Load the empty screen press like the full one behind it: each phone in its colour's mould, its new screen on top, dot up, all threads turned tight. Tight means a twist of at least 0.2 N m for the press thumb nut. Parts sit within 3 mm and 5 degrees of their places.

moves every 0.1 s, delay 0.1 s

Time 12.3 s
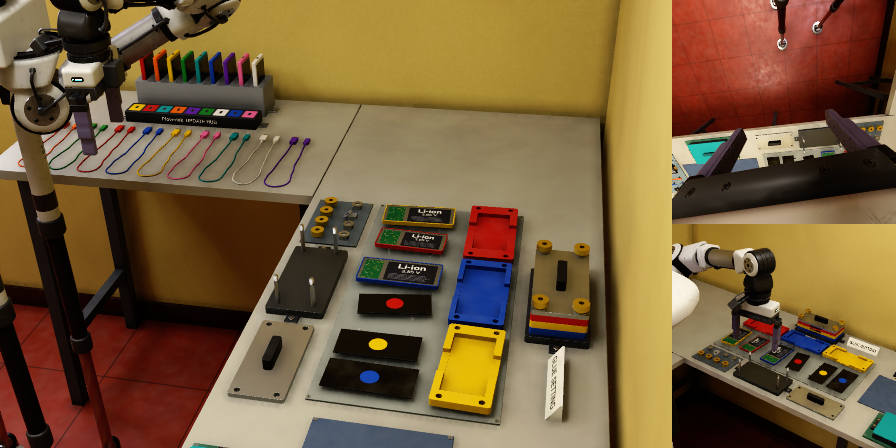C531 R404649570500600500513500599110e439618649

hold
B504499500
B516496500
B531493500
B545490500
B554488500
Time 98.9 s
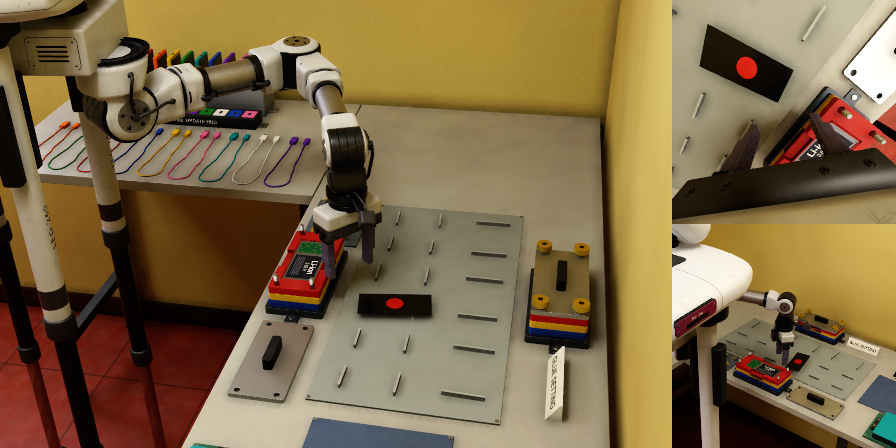C531 R502721577499600500426499432070e478660662

R535507480500460500500
R529511484500462499500
R522515488500465499500
R513515493500475499500
R505513497500487499500
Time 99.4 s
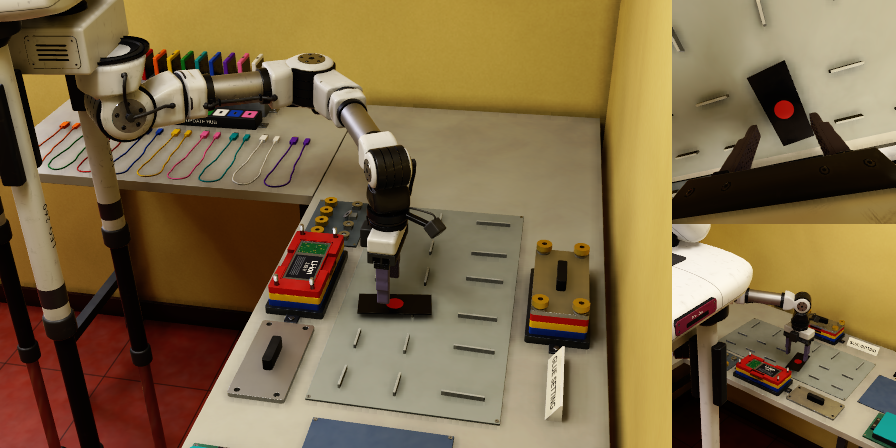C531 R517727568499600500485500401070e483663651

R500508499500495500500
hold
hold
hold
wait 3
R501503500
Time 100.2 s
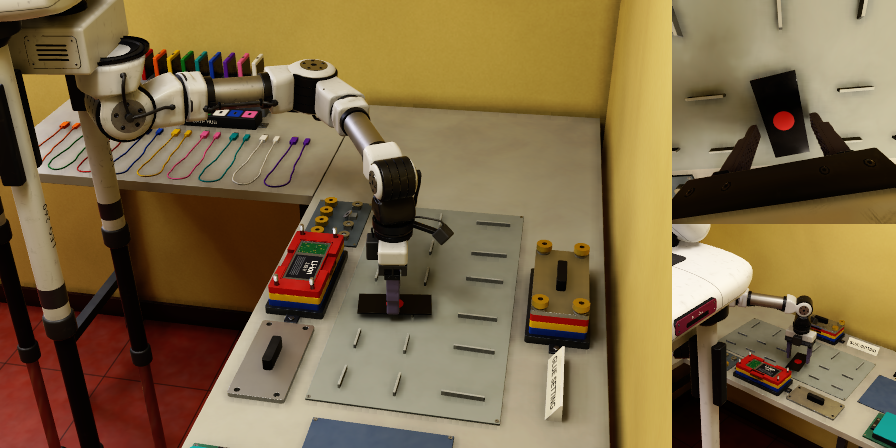C531 R517730568499600500492500400070e483664651

R502506500
R501508500499501500500
R501506500
R500503500
hold
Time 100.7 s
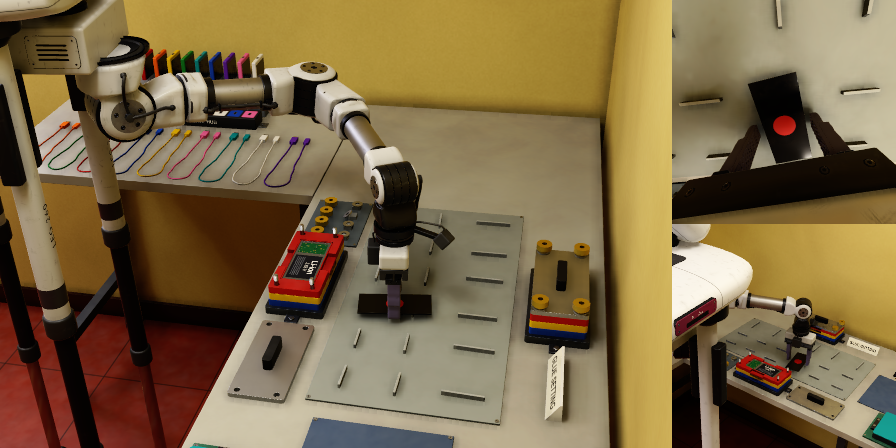C531 R518732568499600499491499400070e483665651

R500500500500500500479
R500500500
hold
hold
hold
hold
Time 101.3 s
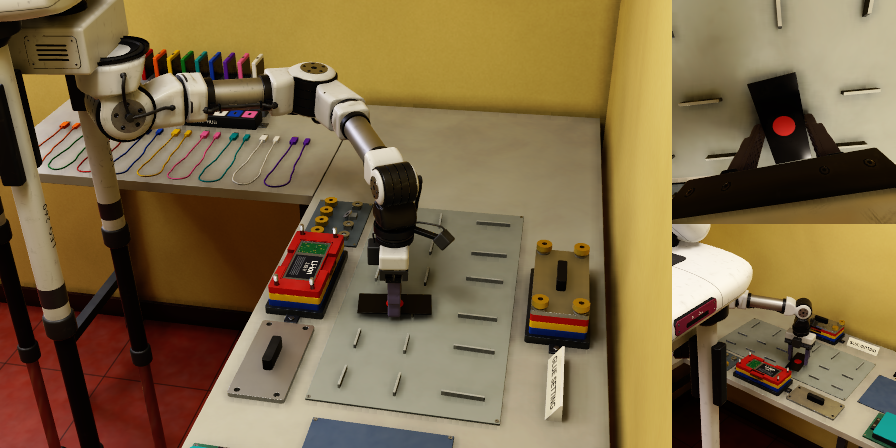C531 R518732568499600499491499400056e483665651

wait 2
R500494500
R499487501500502500500
R492479505501514500500
R483475510501529500500
R472478516501538501500
R464482521501541502500e487493527
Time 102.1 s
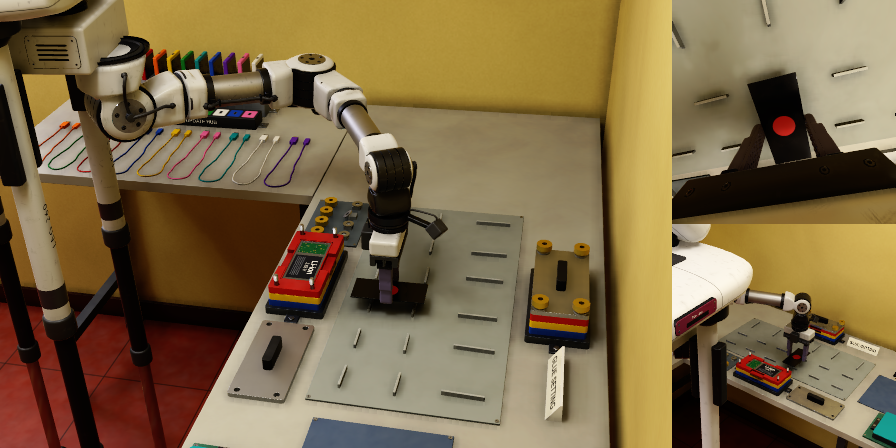C531 R513724571500600500464500407056e481659656

R459485523501542502500
R459485524501542502500
R459485524501542502500
R459485524501542503500
R459486523500542503500
